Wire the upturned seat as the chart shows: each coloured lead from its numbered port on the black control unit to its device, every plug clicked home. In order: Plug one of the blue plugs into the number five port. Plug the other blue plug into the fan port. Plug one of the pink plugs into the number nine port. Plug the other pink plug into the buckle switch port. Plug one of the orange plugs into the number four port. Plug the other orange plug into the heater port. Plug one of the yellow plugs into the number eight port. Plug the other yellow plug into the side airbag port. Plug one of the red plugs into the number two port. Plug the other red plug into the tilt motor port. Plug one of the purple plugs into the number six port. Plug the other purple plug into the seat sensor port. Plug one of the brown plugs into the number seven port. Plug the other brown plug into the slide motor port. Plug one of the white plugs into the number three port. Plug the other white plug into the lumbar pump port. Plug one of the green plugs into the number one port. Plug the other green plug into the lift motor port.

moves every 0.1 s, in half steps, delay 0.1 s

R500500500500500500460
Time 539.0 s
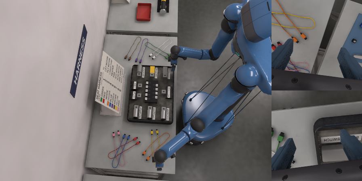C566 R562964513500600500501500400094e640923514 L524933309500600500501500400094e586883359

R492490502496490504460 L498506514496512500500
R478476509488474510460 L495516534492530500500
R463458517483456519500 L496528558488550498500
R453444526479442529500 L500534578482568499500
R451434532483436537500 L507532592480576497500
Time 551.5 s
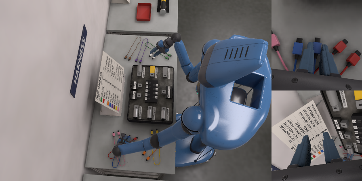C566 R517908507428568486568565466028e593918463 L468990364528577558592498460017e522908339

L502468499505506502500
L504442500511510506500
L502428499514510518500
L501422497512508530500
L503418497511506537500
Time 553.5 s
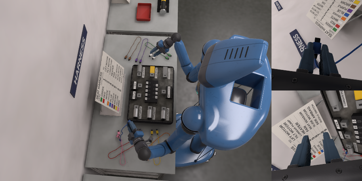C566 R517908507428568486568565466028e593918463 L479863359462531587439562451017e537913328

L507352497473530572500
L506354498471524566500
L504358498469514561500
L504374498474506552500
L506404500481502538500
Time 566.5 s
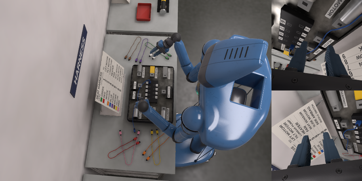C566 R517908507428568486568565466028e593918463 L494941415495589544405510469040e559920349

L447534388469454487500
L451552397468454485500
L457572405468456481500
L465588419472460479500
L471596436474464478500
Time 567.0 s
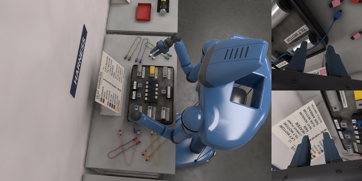C566 R517908507428568486568565466028e593918463 L481956387497599516428509431040e554919350

L482588456475474476500
L490568476480484473500
L496536491489492483500
L501510497
L502500499
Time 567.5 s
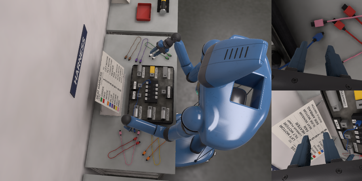C566 R517908507428568486568565466028e593918463 L478973379515599500443509419040e544917352

hold
L502502499500504500488
L501510497499526498500
L503516497498550496500
L504520498498558496500
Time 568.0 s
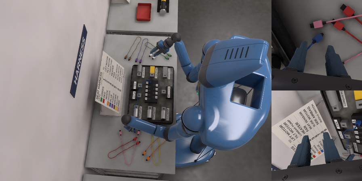C566 R517908507428568486568565466028e593918463 L478975378516599498432509427037e544917353

L506520498497560497500
L507518495497560497500
L505518496498560496500
L505520496498560494500
L503520497498556496500
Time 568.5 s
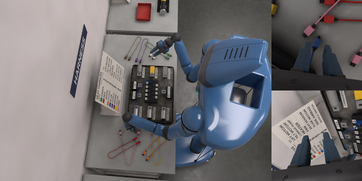C566 R517908507428568486568565466028e593918463 L480980378515598486404512476028e544917354

L504524498499536498500
L504526500
L502522499
L500514500
L500506500
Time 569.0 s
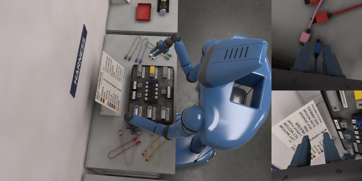C566 R517908507428568486568565466028e593918463 L480986377513598483401513498028e544917355

hold
L500500500
hold
hold
L500500500501498502500
L500500500500498504472
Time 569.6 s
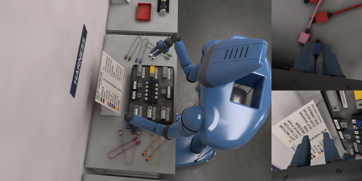C566 R517908507428568486568565466028e593918463 L480987377513598483401512497028e544917355

hold
hold
hold
hold
hold
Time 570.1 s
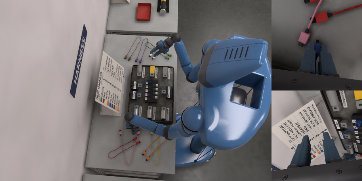C566 R517908507428568486568565466028e593918463 L480987377511598483401511497013e545917355

L500496500501500502500
L501474502503500507500
L502446504506498515500
L502416514506488526500
L504394526505476533500
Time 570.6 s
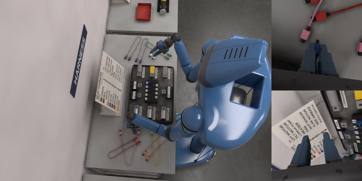C566 R517908507428568486568565466028e593918463 L480976379500599486400499493013e552919352

L506386536506468536500
L506388545511464537500
L506394556514460535500
L507402569519458531500
L511424589521456526500
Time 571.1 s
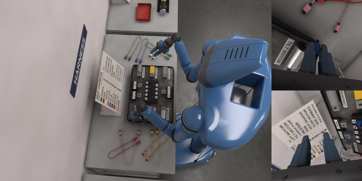C566 R517908507428568486568565466028e593918463 L482946393471595492414470458013e558919351

L514446607524454522500
L518468616527456517500
L517480621527458513500
L517484621524458510500
L517484621523458508500
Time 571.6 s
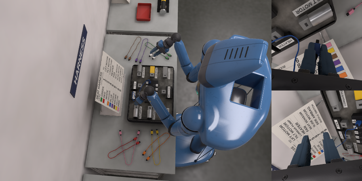C566 R517908507428568486568565466028e593918463 L487937424458591497446473421013e552916365

L517484621525460507500
L517484621525462507500
L519486620522466506500
L518494618522468506500
L515526600524472505500
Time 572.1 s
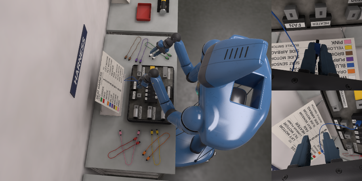C566 R517908507428568486568565466028e593918463 L491934457452588500480489403013e549907387

L512558577521478504500
L507570543514486503500
L501562513509492501500
L499538498
hold
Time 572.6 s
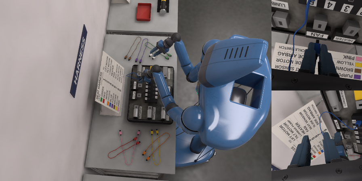C566 R517908507428568486568565466028e593918463 L493948468450586504493500400013e550905391

hold
hold
L499522498499500498500
L499544498501502497500
L499546498
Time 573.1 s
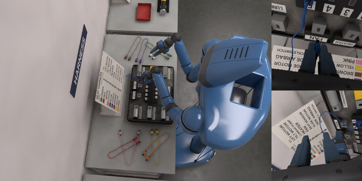C566 R517908507428568486568565466028e593918463 L493953468451587504492500400013e549906391

L501536497
L502522499
L500514500
L500510500
L500510500
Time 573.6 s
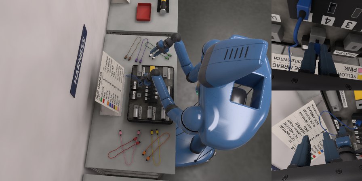C566 R517908507428568486568565466028e593918463 L493960468451587505491501400013e550906390

L499510498
L499510498
hold
hold
hold
L499510498
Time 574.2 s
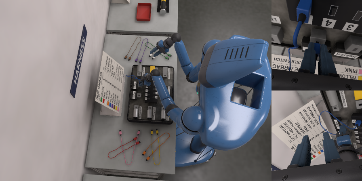C566 R517908507428568486568565466028e593918463 L493961468451587505491501400013e550906390

L499514498
L499524498
L499532498
L499528498498500496500
hold
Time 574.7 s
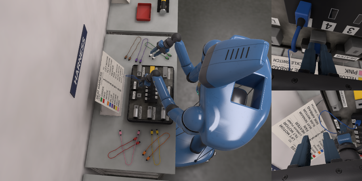C566 R518907507428568486568565466028e593918463 L493962468450586505492501400013e550906391

hold
L499514498
L499506498498500496510
L499504498498500496507
L499502498
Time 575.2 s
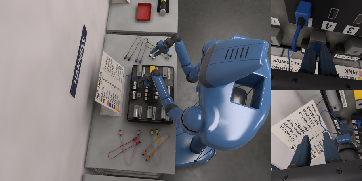C566 R517908507428568486568565466028e593918463 L493962468451587505492501400013e550906390

hold
hold
hold
L500494500
L506468500
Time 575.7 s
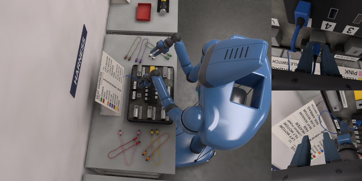C566 R517908507428568486568565466028e593918463 L493962468451587504492500400020e549906390

L512438497503500501500
L517412495505500502500
L517398484505498502500
L510414450506486493500
L502444417510474483516
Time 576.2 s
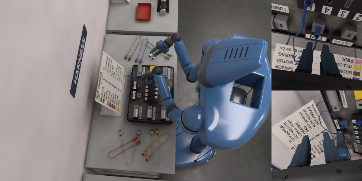C566 R517908507428568486568565466028e593918463 L497942465451587507493505400020e551909386

L493482395514468477500
L488506386517464473500
L487516384520462470500
L487518384524462469500
L488520386525462466500
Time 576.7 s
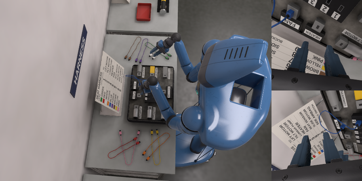C566 R517908507428568486568565466028e593918463 L494939436471595510528519406036e551916366

L487518389527462465500
L487516391527464465500
L488518392526466463500
L489522394529468464500
L488526397530468468500
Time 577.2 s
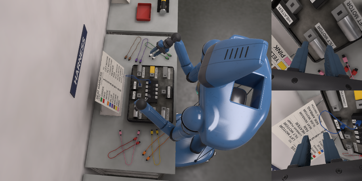C566 R517908507428568486568565466028e593918463 L491944405498595531565525428036e557919349

L489538401531470470500
L490552407530470473500
L490564413528470473500
L490572418525472472500
L489578422522476474500
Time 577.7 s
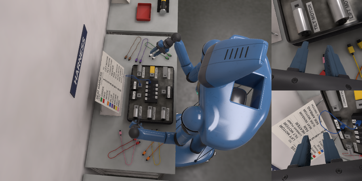C566 R517908507428568486568565466028e593918463 L488958379510580559588520458036e561920345

L490580428520478475500
L494572448511482474500
L496558469503488475500
L499534487500496485500
hold
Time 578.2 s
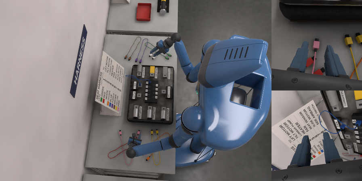C566 R517908507428568486568565466028e593918463 L486976365517568571597502475036e552919341

hold
hold
L503516514497500499496
L507534527
L507540534
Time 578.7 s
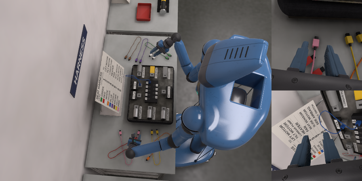C566 R517908507428568486568565466028e593918463 L487979367518569570597501475036e552919342

L509538531498498501500
L505534524
L504528516
L501520508500500500500
L501514502500500500468
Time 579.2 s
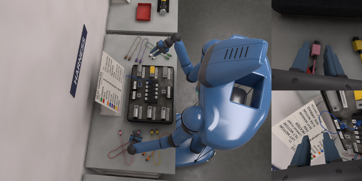C566 R517908507428568486568565466028e593918463 L488988374517569570597501475032e552919343

hold
L499502498
hold
hold
hold
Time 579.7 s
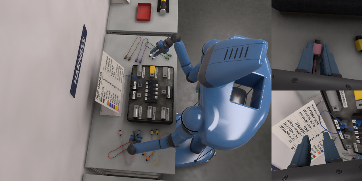C566 R517908507428568486568565466028e593918463 L488990374518569570597501475017e551919343

L502494499
L503472501502502510500
L503442501504504520500
L499406498506504534500
L496376495510506546500
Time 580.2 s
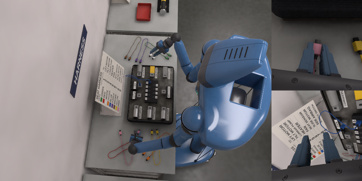C566 R517908507428568486568565466028e593918463 L488981374511570571596512474017e561920344

L495360493513506553500
L492354490514508555500
L491352489515510557500
L490352487514512559500
L488350486513516562500
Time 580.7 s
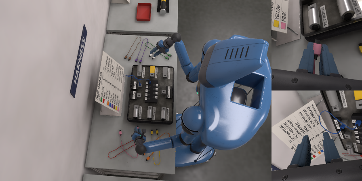C566 R518908507428568486568565466028e593918463 L487946371485562577578555472017e572920346

L490350487510522565500
L490350487504524568500
L489350485499526572500
L491352484496528573500
L492354486492528575500
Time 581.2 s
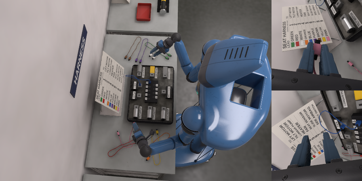C566 R517908507428568486568565466028e593918463 L484901367467540586517592464017e563920343

L493356488488528576500
L493356488486528577500
L494356490485530573500
L495356493482532572500
L496356495476530573500
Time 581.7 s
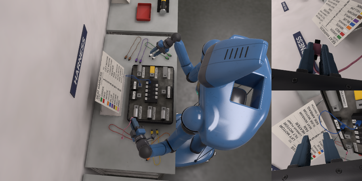C566 R517908507428568486568565466028e593918463 L482861364468529590445572458017e533912327

L498358494473524570500
L498360496469514562500
L497368497471506555500
L499394498479502543500
L502426499486498529500
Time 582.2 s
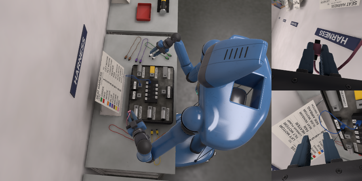C566 R517908507428568486568565466028e593918463 L481825362464534587411516457017e501882310

L500460500493498516500
hold
hold
hold
hold
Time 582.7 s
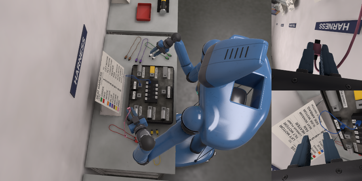C566 R517908507428568486568565466028e593918463 L481818362460534585410505456017e498877309

hold
hold
hold
hold
hold
